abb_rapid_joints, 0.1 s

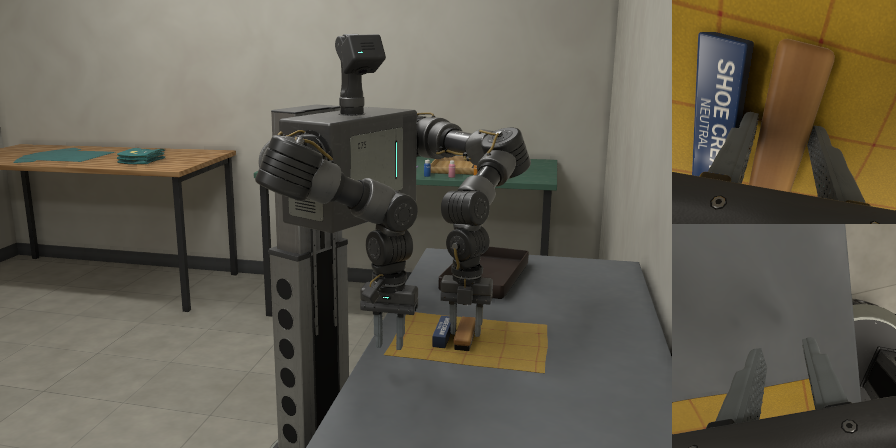R joints 105 48 -125 124 -65 -4 48, 418 -326 866, 0 0 -100, -91 -41 0, 32. L joints 92 -16 -114 78 -66 7 120, 457 -89 825, 0 0 -100, 91 41 0, 44. Torso joints 713. Base. Camera 1252 -1425 1487, -64 72 -26, 75 66 -2
T_ROB_R: MoveAbsJ [105.1,47.5,-124.9,124.5,-64.7,-4.4,48.5], vmax, fine, tool0;
T_ROB_R: g_MoveTo 32.3;
T_ROB_L: MoveAbsJ [92.3,-16.5,-114.2,78.1,-66.3,7.0,119.8], vmax, fine, tool0;
T_ROB_L: g_MoveTo 43.9;
Set_torso [713.1];
Set_base [0.0,0.0,0.0];

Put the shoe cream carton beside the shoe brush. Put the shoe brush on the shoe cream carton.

T_ROB_R: MoveAbsJ [105.1,47.5,-124.9,124.6,-64.8,-4.5,48.6], vmax, fine, tool0;
T_ROB_L: MoveAbsJ [92.1,-16.4,-114.3,78.0,-66.1,6.7,119.8], vmax, fine, tool0;
T_ROB_L: g_MoveTo 52.2;
Set_base [0.1,0.0,0.0];
